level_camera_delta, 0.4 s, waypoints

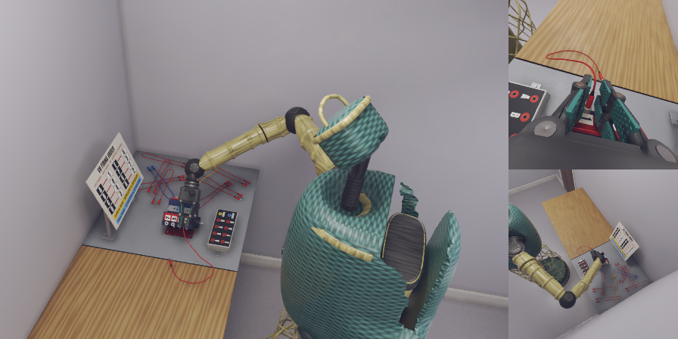R -176 1400 1283, -11 70 -71, -99 0 15, 17. Base. Camera 1534, 5 65 76, 100 -8 0

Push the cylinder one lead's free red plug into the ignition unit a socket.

R495453486508491507500
